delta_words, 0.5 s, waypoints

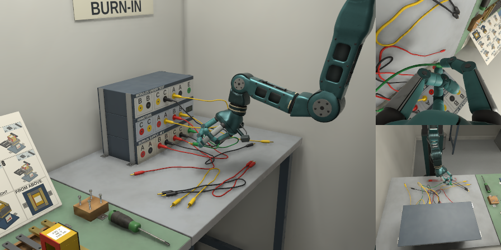R 44 481 1157, -76 63 -16, -61 -78 -13, 19, tips 0 30 106, 11 6 150, -10 6 149. Base. Camera 1441, 0 34 94, 100 1 0

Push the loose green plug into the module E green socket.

R right 120 up 27 away 53 cw 32 close 1t500500500i479488484m521488484 B500500500
